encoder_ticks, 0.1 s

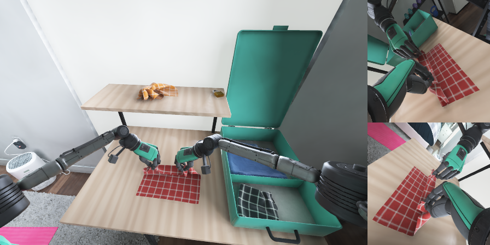R joints 62 23 -87 77 88 -43 -43, 461 47 107, 6 1 -100, 6 100 1, 0, tips 16 44 122, 19 57 125, 3 56 124, -12 51 122, -28 53 110. L joints 40 46 -53 80 94 -67 -79, 461 201 105, 5 0 -100, 3 100 0, 0, tips 15 -49 120, 23 -54 125, 5 -51 123, -13 -49 121, -28 -51 109. Torso joints 366. Base. Head 6 37. Camera 97 9 676, 77 8 -63, 11 -99 0
2755,2308,1056,2925,3047,1555,1561,0,16,44,122,19,57,125,3,56,124,-12,51,122,-28,53,110,2503,2575,1450,2957,3116,1291,1153,0,15,-49,120,23,-54,125,5,-51,123,-13,-49,121,-28,-51,109,366,0,0,2048,2118,2473

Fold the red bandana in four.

2755,2282,1069,2868,3051,1560,1516,0,18,64,112,20,41,119,4,50,121,-12,52,122,-28,54,110,2523,2540,1454,2900,3106,1297,1116,0,18,-66,112,20,-40,119,5,-47,122,-13,-49,121,-28,-51,109,366,0,0,2048,2119,2475
